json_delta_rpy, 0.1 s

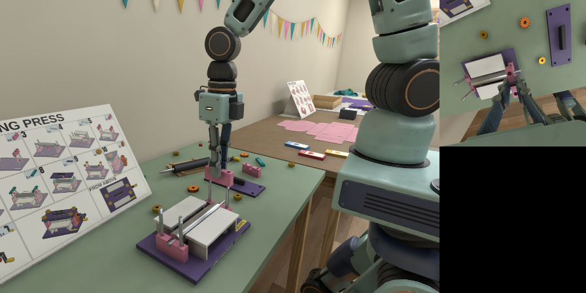R 361 163 950, 0 1 -100, 1 -100 -1, 15. Base. Camera 43 638 1203, 53 -79 -33, -83 -56 3

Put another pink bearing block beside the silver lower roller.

{"arm": {"position": {"x": -0.6, "y": 0.7, "z": -1.2}, "grip": 0.00}}
